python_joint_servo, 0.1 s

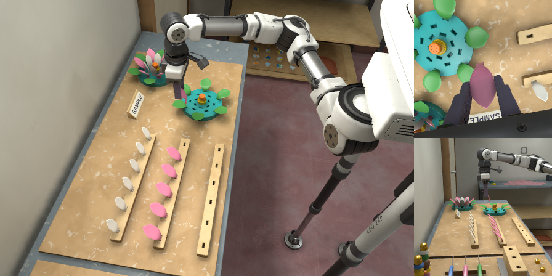R joints 69 98 -79 97 100 -101 30, 718 -173 951, -3 0 -100, 0 100 0, 33. Torso joints 572. Base. Camera 534 580 1652, 7 -63 -77, -99 -16 4
arm.servo_j([1.201, 1.714, -1.387, 1.694, 1.751, -1.763, 0.520])
arm.gripper.move(0.033)
torso.move(0.572)
base.move(0.000, 0.000, 0.000)

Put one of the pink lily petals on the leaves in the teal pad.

arm.servo_j([1.243, 1.703, -1.398, 1.617, 1.716, -1.750, 0.394])
arm.gripper.move(0.030)
